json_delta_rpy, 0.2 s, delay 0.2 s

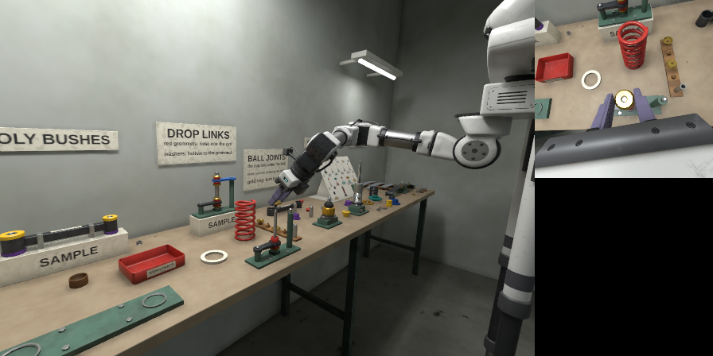R 691 391 929, 64 5 -76, 8 -100 0, 34. Base. Camera 192 983 1119, 67 -73 -15, -74 -68 2

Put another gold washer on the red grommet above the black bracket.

{"arm": {"position": {"x": 0.3, "y": 0.1, "z": -26.4}, "grip": 0.22}}
